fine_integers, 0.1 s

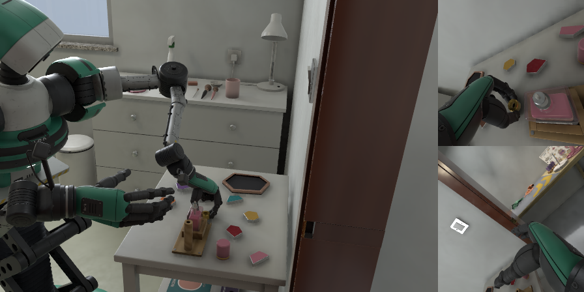R 583 -93 301, 10 99 -8, 99 -10 -5, 96, tips 15 -12 123, 21 106 124, 4 106 125, -13 107 122, -28 104 102. L 510 256 15, 0 0 -100, -70 -72 0, 22, tips 15 -27 125, 24 -64 126, 6 -64 125, -10 -40 66, -22 -39 60. Camera 1058 -648 708, -45 79 -41, 86 51 4
58303,-9300,30097,-13648,-11702,-12037,9600,1493,-1201,12307,2112,10563,12425,394,10631,12533,-1255,10666,12163,-2811,10436,10223,50969,25648,1536,29102,-11781,16,2200,1500,-2695,12481,2421,-6376,12628,636,-6415,12516,-965,-4032,6596,-2160,-3880,5952

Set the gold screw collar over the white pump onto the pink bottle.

58328,-9298,30061,-13649,-11700,-12042,9600,1492,-1200,12307,2112,10562,12425,393,10631,12533,-1256,10666,12164,-2811,10436,10223,50777,25550,2495,29223,-11388,-115,512,1600,-4195,12081,2321,-5776,12428,636,-5815,12316,-965,-4032,6296,-2060,-3880,5652
